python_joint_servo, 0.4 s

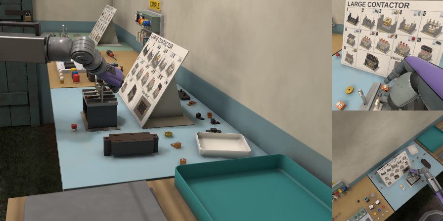R joints -8 90 132 41 -65 -12, 698 248 106, -28 51 -81, 91 41 -5, 2, tips 17 32 122, 16 64 123, 7 33 72, -8 29 66, -17 31 57. Torso joints 618. Base. Camera 987 -987 479, -6 94 -34, 99 8 5
arm.servo_j([-0.144, 1.569, 0.132, 0.721, -1.138, -0.214])
arm.gripper.move(0.002)
arm.move_thumb(0.017, 0.032, 0.122)
arm.move_index(0.016, 0.064, 0.123)
arm.move_middle(0.007, 0.033, 0.072)
arm.move_ring(-0.008, 0.029, 0.066)
arm.move_little(-0.017, 0.031, 0.057)
torso.move(0.618)
base.move(0.000, 0.000, 0.000)

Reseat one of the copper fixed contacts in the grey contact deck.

arm.servo_j([-0.158, 1.637, 0.132, 0.698, -1.179, -0.157])
arm.gripper.move(0.004)
arm.move_thumb(0.015, 0.030, 0.122)
arm.move_index(0.016, 0.065, 0.123)
arm.move_middle(0.007, 0.033, 0.077)
arm.move_ring(-0.008, 0.029, 0.070)
arm.move_little(-0.017, 0.031, 0.062)
